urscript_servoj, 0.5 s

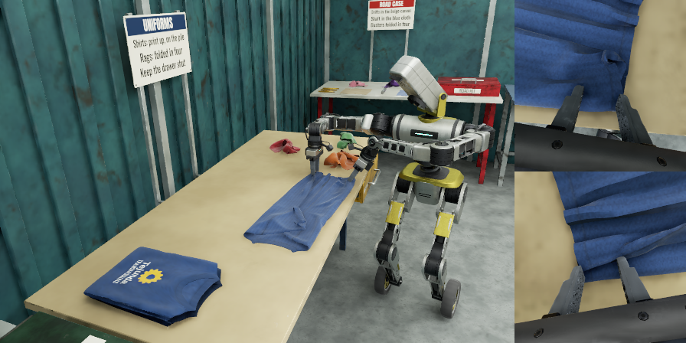R joints 127 100 -119 117 88 -99 -79, 304 -446 856, 0 0 -100, 99 13 0, 43. L joints 89 -15 -92 91 76 -61 27, 287 -258 853, 7 -49 -87, -99 -13 0, 43. Torso joints 296. Base. Camera 1967 470 1620, -74 -56 -37, -59 81 -5
servoj([2.2151, 1.7447, -2.0850, 2.0494, 1.5311, -1.7313, -1.3753]) # right
rq_move(155) # right
servoj([1.5604, -0.2586, -1.6110, 1.5873, 1.3327, -1.0629, 0.4664]) # left
rq_move(156) # left
set_torso([0.296])
set_base([0.000, 0.000, 0.0000])

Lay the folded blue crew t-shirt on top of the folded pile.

servoj([2.2083, 1.7492, -2.0925, 2.0520, 1.5229, -1.7165, -1.3772]) # right
servoj([1.5547, -0.2651, -1.6178, 1.5778, 1.3262, -1.0561, 0.4659]) # left
set_base([0.000, 0.000, -0.0003])
